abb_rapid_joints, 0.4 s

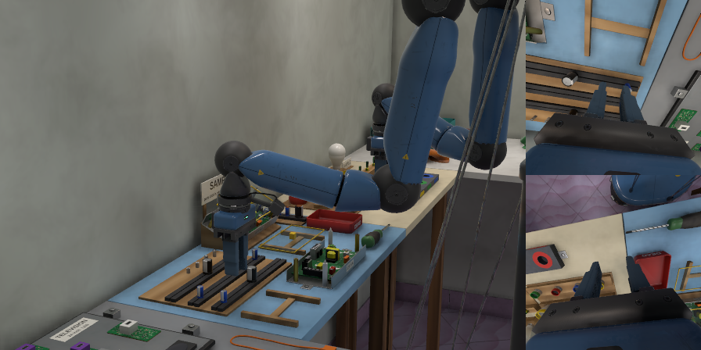R joints 17 -6 120 0 -114 -23, 370 -305 119, 0 0 -100, -9 100 0, 45. L joints 24 3 103 0 -106 -19, 420 366 81, 0 -1 -100, -8 100 -1, 27. Torso joints 750. Base. Camera -392 1637 650, 49 -84 -24, -86 -50 -1
T_ROB_R: MoveAbsJ [17.3,-6.2,119.8,0.2,-113.7,-22.5], vmax, fine, tool0;
T_ROB_R: g_MoveTo 45.3;
T_ROB_L: MoveAbsJ [24.0,3.0,102.7,0.2,-106.0,-19.1], vmax, fine, tool0;
T_ROB_L: g_MoveTo 26.8;
Set_torso [749.7];
Set_base [0.0,0.0,0.0];

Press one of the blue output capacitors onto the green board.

T_ROB_L: MoveAbsJ [28.1,6.1,96.2,-0.2,-102.3,-23.4], vmax, fine, tool0;
Set_base [0.0,0.1,0.0];
